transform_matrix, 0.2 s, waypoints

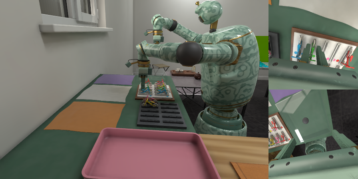R 494 -75 198, 0 0 -100, 0 -100 0, 110. L 545 255 47, 0 0 -100, 9 -100 0, 19. Base. Camera 441 1092 346, 17 -92 -35, -98 -18 1
right matrix: 1.000 0.000 -0.002 0.494 0.000 -1.000 -0.001 -0.075 -0.002 0.001 -1.000 0.198; gripper: 0.110
left matrix: 0.996 0.093 0.003 0.545 0.093 -0.996 0.000 0.255 0.003 0.000 -1.000 0.047; gripper: 0.019
base: 0.000 0.000 0.000

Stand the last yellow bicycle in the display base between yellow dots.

right matrix: 1.000 0.001 0.000 0.494 0.001 -1.000 0.000 -0.075 0.000 0.000 -1.000 0.198
left matrix: 0.996 0.092 0.003 0.545 0.092 -0.996 0.001 0.255 0.003 -0.001 -1.000 0.069
